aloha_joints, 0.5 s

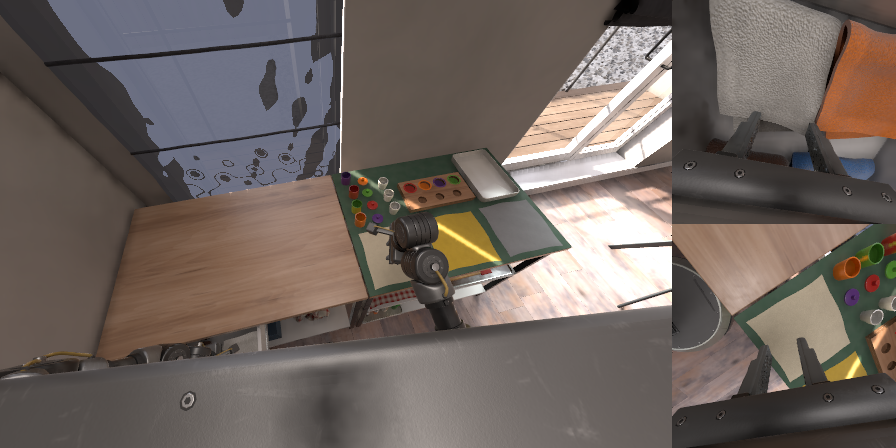R joints 0 4 -15 120 8 -105 -72, 427 -203 932, 24 3 -97, 95 -19 23, 33. L joints 15 43 -90 71 -17 -26 15, 198 380 613, 0 -1 -100, -99 -14 0, 57. Torso joints 906. Base. Head -6 57. Camera 120 -7 1588, 54 -5 -84, -10 -99 0
[0.255, 0.751, -1.565, 1.233, -0.291, -0.461, 0.266, 0.52, -0.004, 0.071, -0.254, 2.091, 0.141, -1.827, -1.257, 0.30, 0.906, 0.000, 0.000, 0.000, -0.100, 1.000]

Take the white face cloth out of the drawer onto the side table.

[0.249, 0.722, -1.566, 1.171, -0.279, -0.431, 0.253, 0.53, -0.004, 0.071, -0.254, 2.091, 0.141, -1.827, -1.257, 0.30, 0.906, 0.000, 0.000, 0.000, -0.100, 0.999]
